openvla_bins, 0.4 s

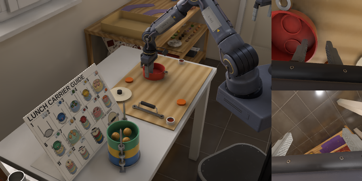R 717 -420 1692, 1 82 58, -88 28 -39, 110. L 73 -95 1624, 1 82 57, -47 51 -72, 39. Base. Camera 918, -1 -82 -58

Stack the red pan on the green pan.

128 128 128 128 128 128 255 128 136 133 128 128 129 91 128 128 128
